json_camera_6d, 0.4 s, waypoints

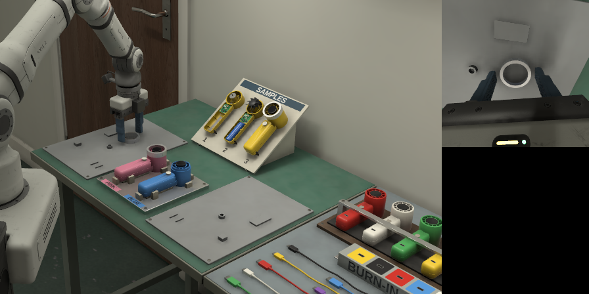R -258 -40 2096, -2 89 45, 58 -36 73, 65. Base. Camera 942, 2 -89 -45
{"arm": {"position": [-0.258, -0.040, 2.096], "rotation": [-0.817, -0.280, 0.505, 0.577, -0.359, 0.734], "gripper": 0.065}, "base": [0.000, 0.000, 0.000]}

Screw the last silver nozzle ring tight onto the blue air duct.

{"arm": {"position": [-0.258, -0.035, 2.099], "rotation": [-0.817, -0.280, 0.505, 0.577, -0.360, 0.733], "gripper": 0.065}, "base": [0.000, 0.000, 0.000]}
